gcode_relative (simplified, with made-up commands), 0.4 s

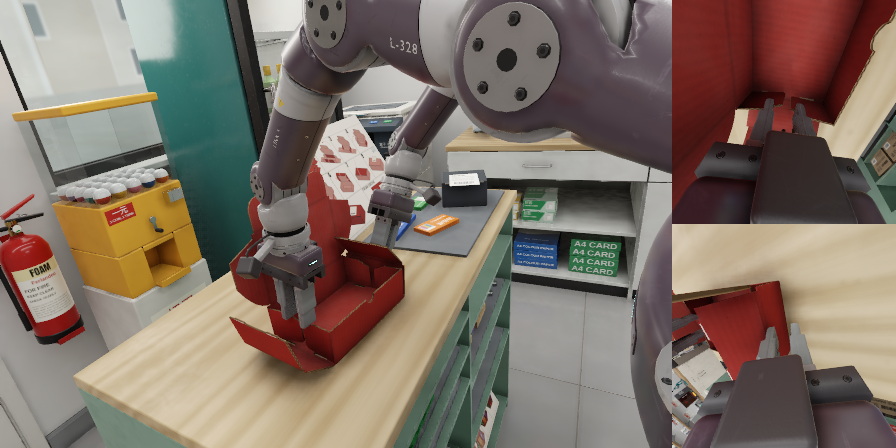R 587 -124 64, 5 48 -87, 8 -87 -48, 20. L 572 113 68, 6 1 -100, -100 -4 -6, 29. Base. Camera 117 446 432, 67 -65 -37, -73 -67 -14

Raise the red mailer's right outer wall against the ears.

T1 G91 G1 X0.3 Y3.4 Z13.4 A0.0 B0.0 C-0.7 S23.3
T2 G91 G1 X0.0 Y0.0 Z0.0 A0.0 B0.0 C0.0 S30.5
